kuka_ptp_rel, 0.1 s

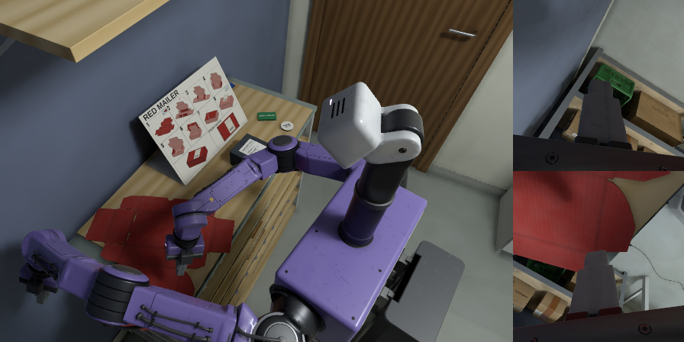R joints 74 -1 96 86 45 92 96, 411 186 985, 4 31 -95, -61 -75 -27, 0. L joints 106 25 22 50 102 67 -68, 661 461 953, 10 39 -91, -87 -40 -27, 0. Torso joints 823. Base. Camera 3 406 1927, 37 -52 -77, -80 -60 2

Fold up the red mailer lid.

R: PTP_REL {A1 -3.23, A2 -0.60, A3 0.18, A4 -1.01, A5 0.34, A6 -0.60, A7 3.70}
L: PTP_REL {A1 -2.05, A2 -1.15, A3 1.39, A4 -2.31, A5 1.35, A6 3.26, A7 -1.42}
